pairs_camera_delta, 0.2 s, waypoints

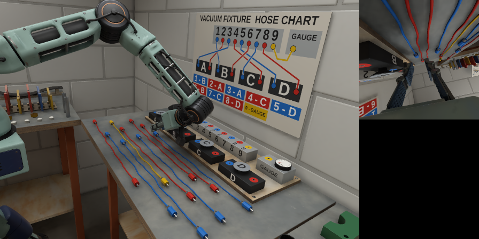R -80 30 976, -50 21 84, -83 16 -53, 36. Base. Camera 1287, 6 -93 -36

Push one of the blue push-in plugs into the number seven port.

position x=-2 y=+3 z=+5 grip=-12 | base forward=+0 left=+0 turn_left=+0.0
